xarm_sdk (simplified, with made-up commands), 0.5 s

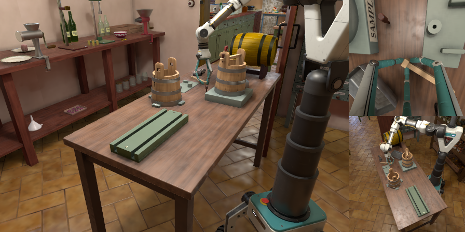R 177 -669 17, -5 19 -98, 24 -95 -19, 22, tips 0 -17 199, 15 9 199, -15 9 199. Base. Camera 749 685 517, -24 -86 -45, -96 26 0
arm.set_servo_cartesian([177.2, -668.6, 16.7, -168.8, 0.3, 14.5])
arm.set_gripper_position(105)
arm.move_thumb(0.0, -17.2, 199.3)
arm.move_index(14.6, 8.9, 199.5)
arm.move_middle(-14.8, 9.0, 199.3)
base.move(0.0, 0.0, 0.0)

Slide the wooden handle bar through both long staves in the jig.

arm.set_servo_cartesian([177.2, -668.8, 29.3, -168.8, 0.3, 14.5])
arm.set_gripper_position(14)
arm.move_thumb(0.0, 2.8, 192.3)
arm.move_index(-7.1, -8.3, 189.6)
arm.move_middle(6.7, -7.3, 189.6)
